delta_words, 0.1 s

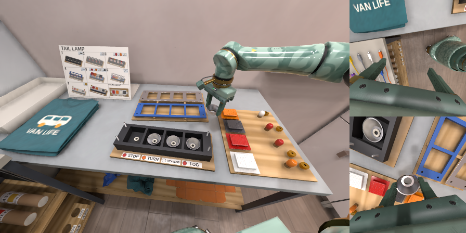R 170 343 384, 1 100 0, -51 0 86, 55. L -505 249 100, -1 100 0, 89 1 -45, 110. Base. Head -14 46. Camera 1243, 0 72 70, 100 0 0

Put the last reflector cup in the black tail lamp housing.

R left 58 near 15 tipaway 0 close 3 L right 0 tipaway 0 B500500500
